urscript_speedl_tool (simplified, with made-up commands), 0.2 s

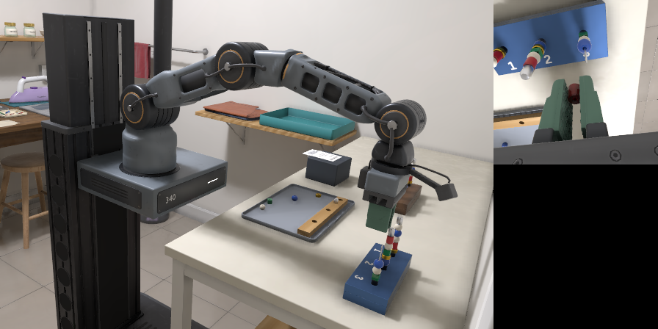R 271 324 694, -1 100 1, -55 0 -84, 12. Base. Camera 477, 3 32 95, 100 -8 0

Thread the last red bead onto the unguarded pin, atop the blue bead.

speedl(in_tool([0.047, 0.051, 0.026, 0.00, 0.00, 0.00]), a=5)
rq_move(233)
set_base([0.000, 0.000, 0.00])
